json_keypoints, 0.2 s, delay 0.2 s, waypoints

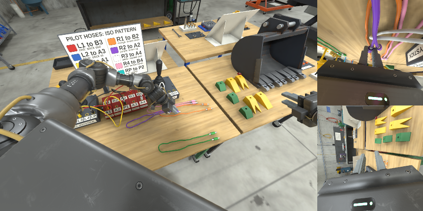R 634 -302 306, 83 35 -44, -20 -56 -81, 27. L 572 123 36, 24 -57 -79, 92 39 0, 13. Base. Head 25 53. Camera 117 32 692, 54 25 -80, 42 -91 0
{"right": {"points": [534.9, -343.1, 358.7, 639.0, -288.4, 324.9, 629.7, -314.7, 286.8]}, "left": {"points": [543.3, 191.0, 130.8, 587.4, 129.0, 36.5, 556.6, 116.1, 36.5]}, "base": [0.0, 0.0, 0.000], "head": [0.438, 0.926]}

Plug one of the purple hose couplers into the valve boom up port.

{"right": {"points": [535.1, -343.6, 358.4, 639.1, -288.8, 324.6, 629.8, -315.2, 286.5]}, "left": {"points": [551.1, 156.4, 143.4, 577.4, 86.3, 49.0, 557.9, 81.9, 49.1]}, "head": [0.437, 0.926]}
